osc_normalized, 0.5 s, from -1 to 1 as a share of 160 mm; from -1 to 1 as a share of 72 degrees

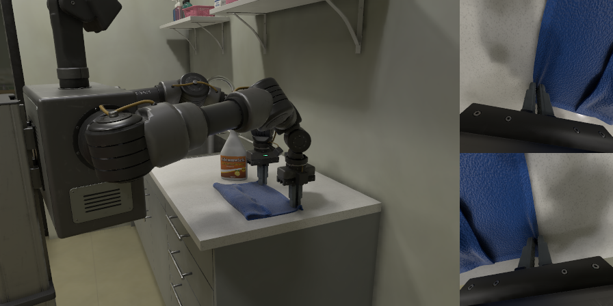R 649 -65 926, 0 0 -100, 98 -18 0, 8. L 687 157 926, 0 0 -100, -98 18 0, 6. Base. Camera -101 -890 1392, 51 82 -26, 85 -53 -2

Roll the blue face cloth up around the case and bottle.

[-0.172, 0.026, 0.461, -0.009, -0.058, 0.000, 0.96, -0.173, 0.031, 0.453, -0.012, -0.057, 0.000, 0.87, 0.000, 0.000, 0.000]
